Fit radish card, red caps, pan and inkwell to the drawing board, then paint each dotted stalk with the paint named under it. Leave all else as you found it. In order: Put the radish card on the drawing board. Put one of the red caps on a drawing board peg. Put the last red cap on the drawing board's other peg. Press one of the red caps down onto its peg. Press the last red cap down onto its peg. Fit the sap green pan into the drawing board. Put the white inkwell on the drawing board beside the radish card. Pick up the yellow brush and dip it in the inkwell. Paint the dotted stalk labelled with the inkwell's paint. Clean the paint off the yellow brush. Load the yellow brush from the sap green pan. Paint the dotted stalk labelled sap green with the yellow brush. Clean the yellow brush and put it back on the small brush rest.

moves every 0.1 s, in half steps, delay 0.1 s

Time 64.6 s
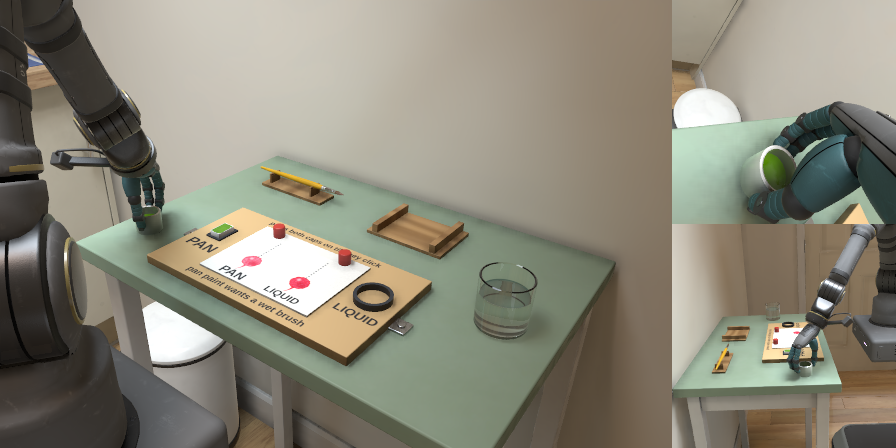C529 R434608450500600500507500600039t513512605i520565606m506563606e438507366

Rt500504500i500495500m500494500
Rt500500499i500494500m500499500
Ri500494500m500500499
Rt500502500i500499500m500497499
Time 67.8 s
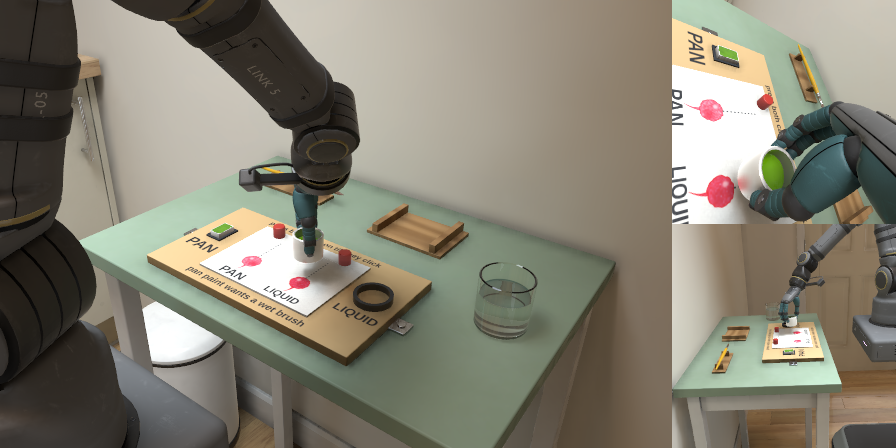C529 R501596409500600500491500600034t513513604i520559605m506559605e467503335

R583514450
R572520457500496500500t500513498i499495499m499493497
R558528466498496499500t501514498i499494499m499492497
R540526477t501513498i499495499m499493498
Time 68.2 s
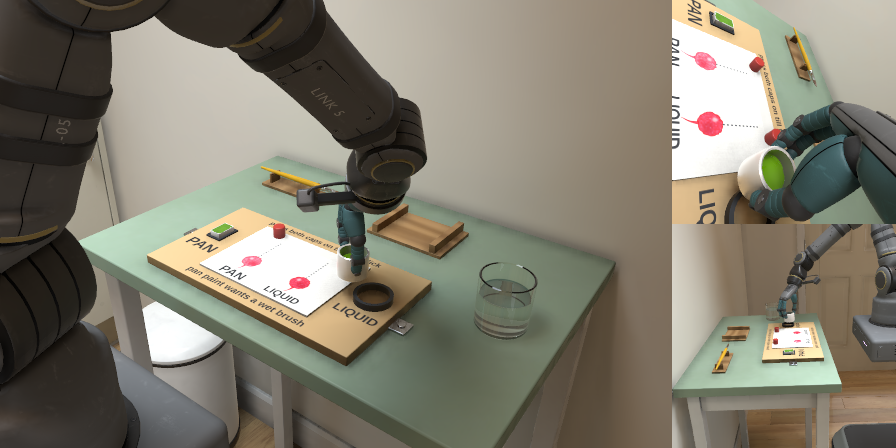C529 R515599401500600500488500599033t513513604i520559605m505559605e476507331

Rt500511499
hold
hold
Ri499496499
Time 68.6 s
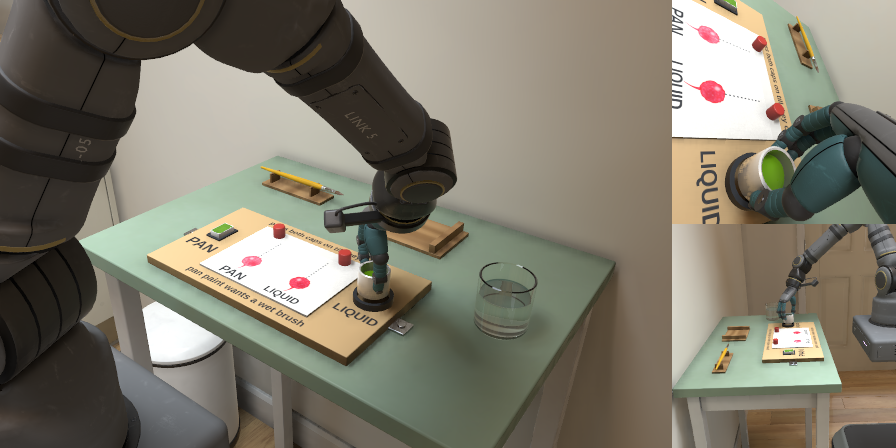C529 R518601399500600500487500599034t513512605i520559605m505558605e478508331

hold
hold
hold
hold
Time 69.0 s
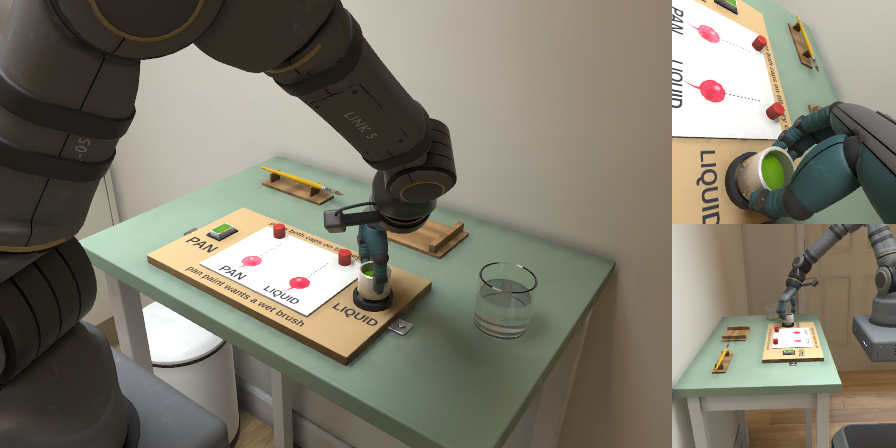C529 R518601399500600500487500599034t513512605i519559605m505558605e478508331

R500498500
hold
hold
hold
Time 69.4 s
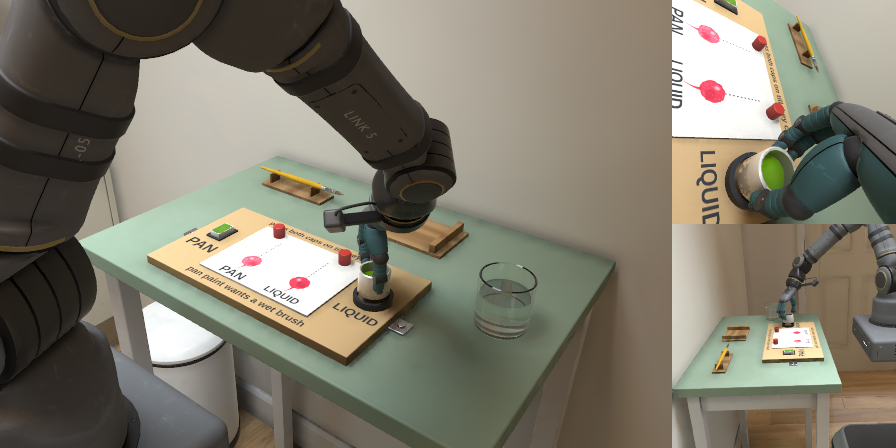C529 R518601399500600500487500599034t513512605i519559605m505558605e478508331

R500500504501500498500
R499502506500500496500
R499504506
R501508503
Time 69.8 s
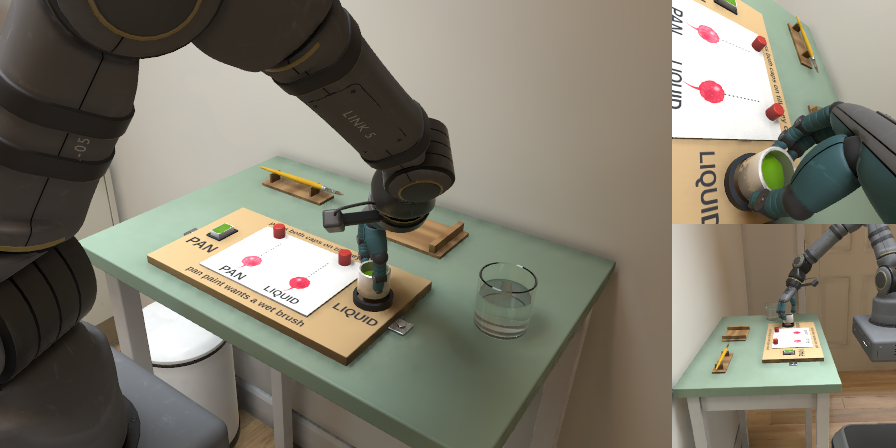C529 R518601400501600500487500599034t513512605i519559605m505558605e478508331

R502510501
R500514500
R500514500t499512498m501494498
R500514500
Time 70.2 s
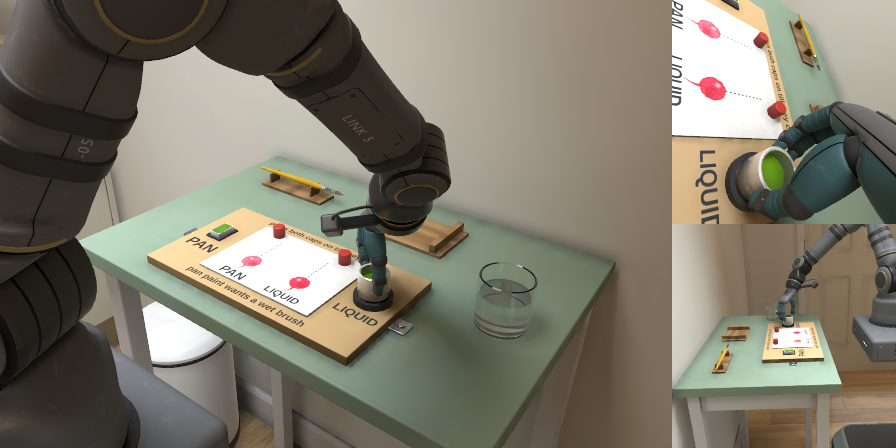C529 R518603400502600500487500599034t513512605i519559605m505558605e479509331

R500510500
hold
hold
hold
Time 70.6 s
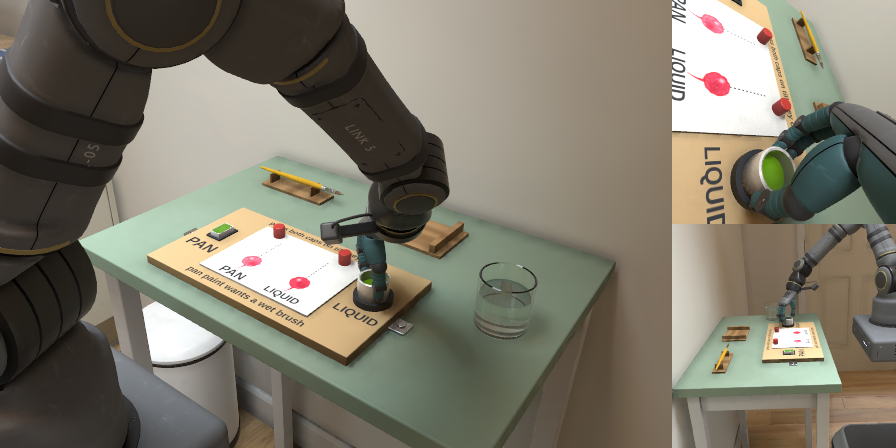C529 R518605400502600500487501599034t512513604i519559605m506559605e480509331

hold
hold
hold
Rt500508499i500497500m499495499
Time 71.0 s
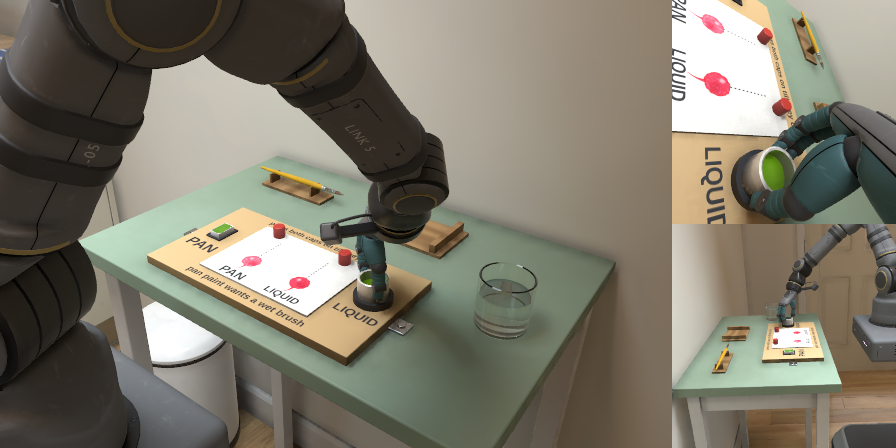C529 R518605400502600500487500599034t512513604i520559605m506559605e480509331

Rt500502500i500499500m500499500
Rt500499500i500501500m500501500
Rt500499500i500501500m501501500
Rt500498500i500502500m500502500
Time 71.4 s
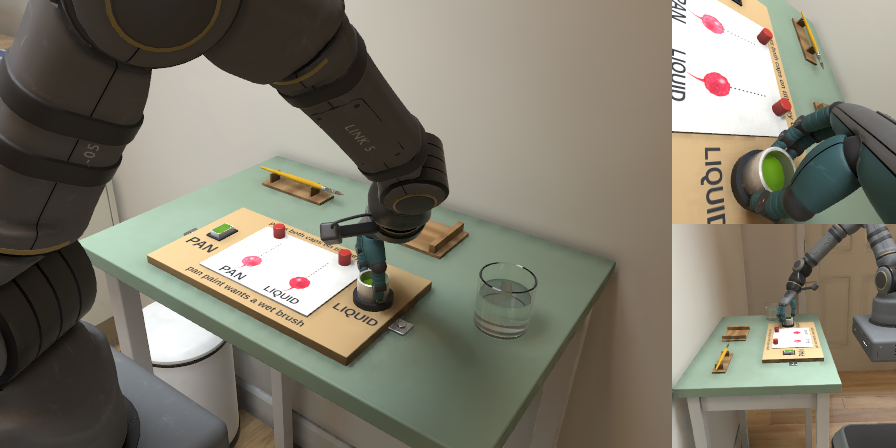C529 R518605400502600500487500599036t512511605i520560605m506560606e480509331

Rt500498500i500503500m500503500
Rt500496500i500504500m500504500
Rt500498500i500504500m500505500
Rt500501500i500504500m500505500
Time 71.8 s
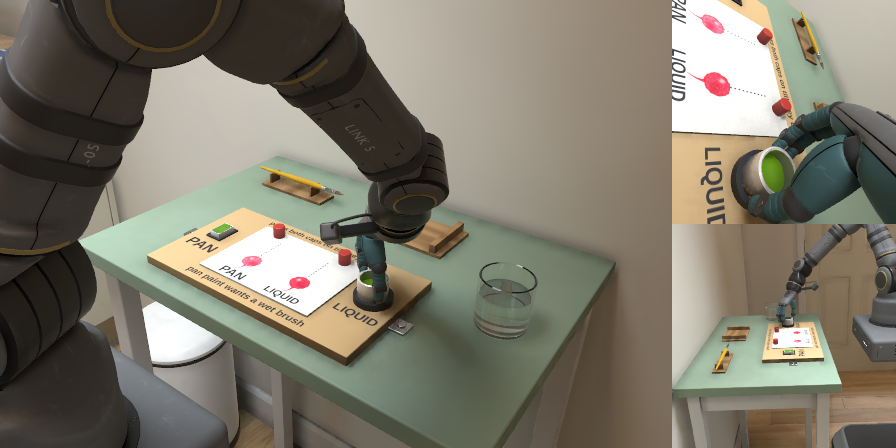C529 R518605400502600500487500599042t512508605i520564605m506563606e480509331

Rt501503500
R502498501
R502488501
R501476503
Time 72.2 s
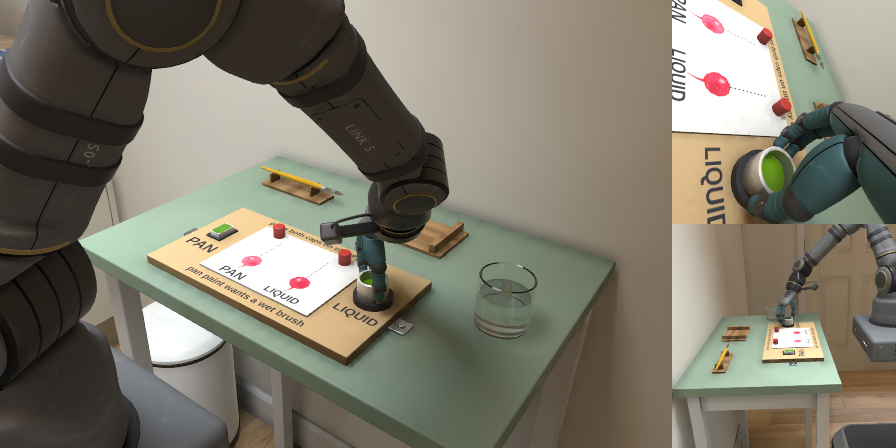C529 R518605400502600500487500599044t513510605i520567605m506567606e480509331

R498462508500502500500t500501500
R494452519500506500500
R487450545500512500500
R478454573502520501500
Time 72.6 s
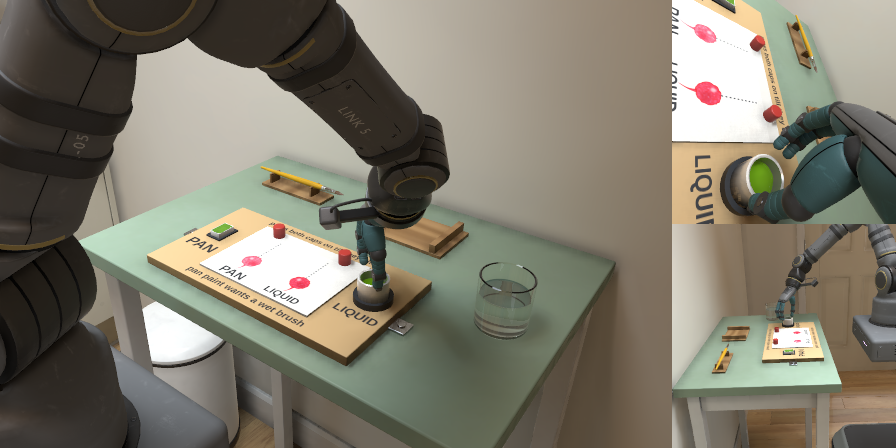C529 R517599401502600500489501599044t513511605i520567605m506568606e475506332

R470466604502528501500
R462478627502534501500
R458488639502536501500
R455494644502536501500
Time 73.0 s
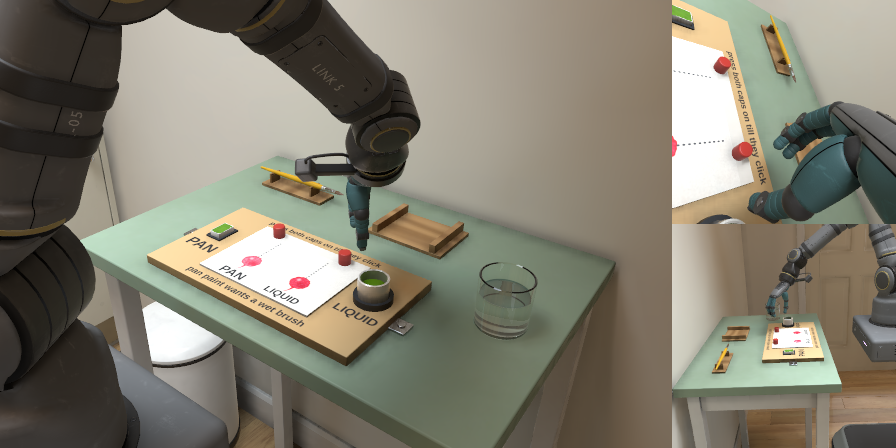C529 R512593418502600499504500600043t513511605i520567605m506568606e472505341

R456498642502536501500
R455498644502536501500
R454500646502538501500
R456500647500538500500
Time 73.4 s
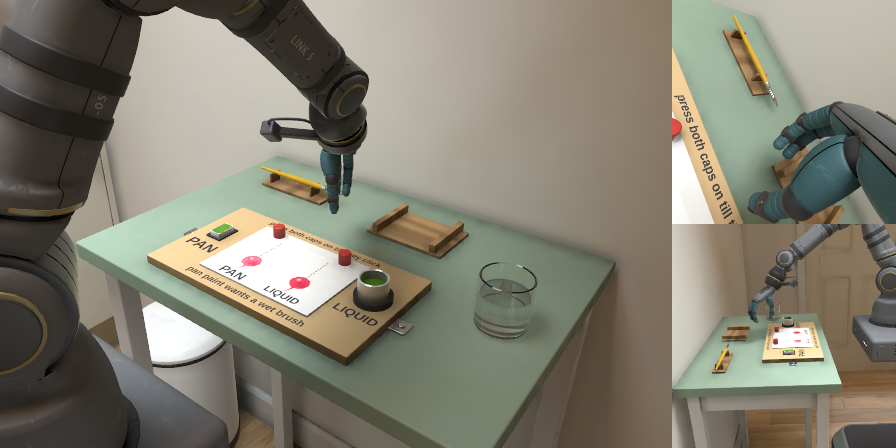C529 R505593441500600499524500597043t513511605i520567605m506568606e469508357

R456500647501538498500
R458500643501538498500
R458508639501538498500
R461518629501538498500
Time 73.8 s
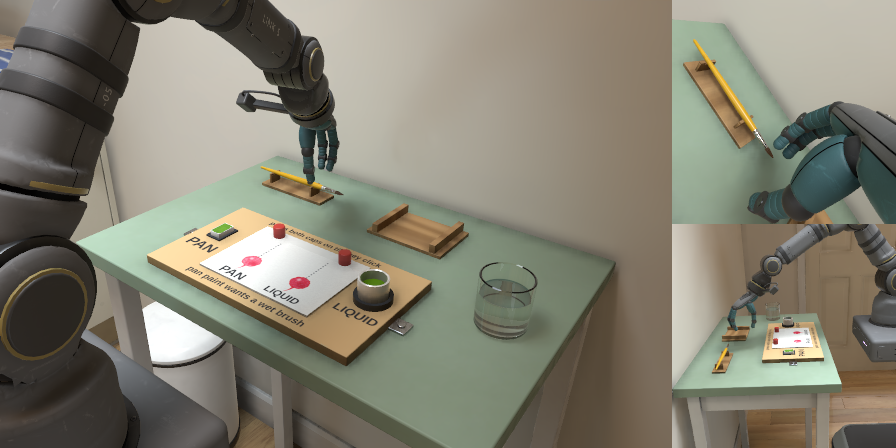C529 R498593465499600499544501590043t513511605i520567605m506568606e461516376

R466530607501534498500
R475536580501526498500
R487530545501516498500
hold
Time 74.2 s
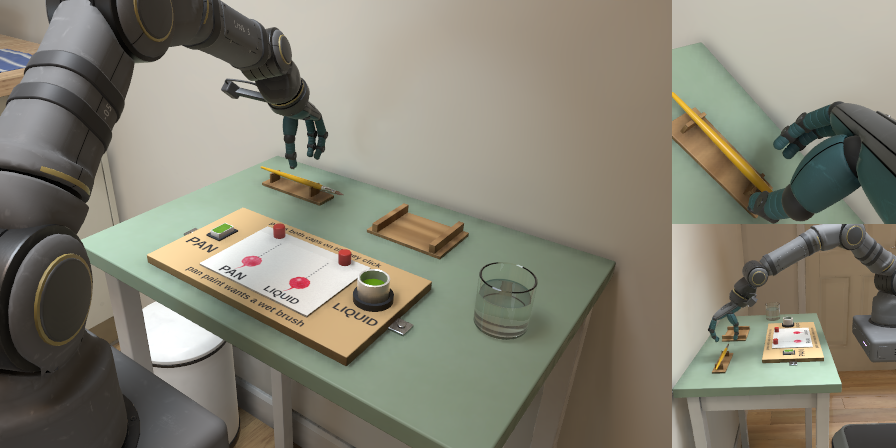C529 R492597482500600499559501581043t513511605i520567605m506568606e455528389

hold
hold
hold
hold
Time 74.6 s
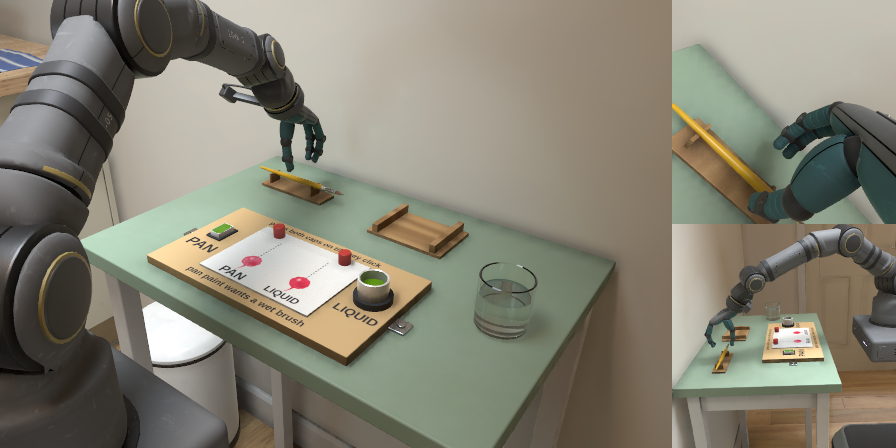C529 R492599483500600500561500579043t513511605i520567605m506568606e454529389

R503498499
R504498497
hold
hold
